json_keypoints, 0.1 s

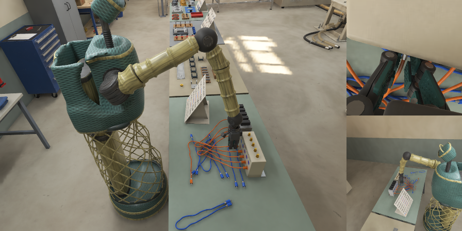R 733 -285 64, 7 -1 -100, -9 -100 0, 14. Base. Camera 307 -1196 1141, 4 76 -65, 99 -10 -5
{"arm": {"points": [725.4, -284.2, 183.3, 734.7, -268.1, 63.5, 731.7, -302.4, 63.6]}, "base": [0.0, 0.0, 0.000]}

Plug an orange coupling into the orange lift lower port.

{"arm": {"points": [727.6, -283.6, 181.9, 736.3, -274.6, 62.1, 734.6, -294.6, 62.2]}, "base": [0.0, 0.1, 0.000]}
